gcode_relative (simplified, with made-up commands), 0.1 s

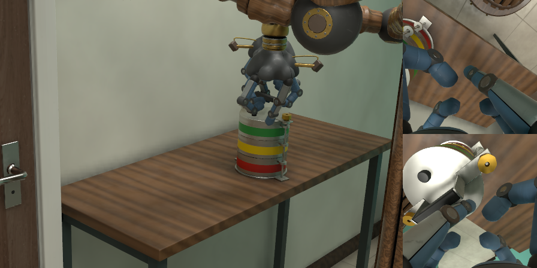R 519 -258 210, 0 0 -100, -10 -99 0, 14, tips 0 0 179, 35 0 132, 0 34 132, -34 0 132. L 379 -54 218, -1 0 -100, -97 24 1, 15, tips 0 0 179, 34 0 132, 0 -35 133, -35 0 132. Camera -505 1327 711, 59 -74 -32, -77 -63 4

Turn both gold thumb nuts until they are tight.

T1 G91 G1 X0.6 Y0.0 Z6.1 A0.0 B0.0 C4.1 S14.9
T2 G91 G1 X-0.1 Y-1.2 Z1.5 A0.0 B0.0 C0.0 S14.0
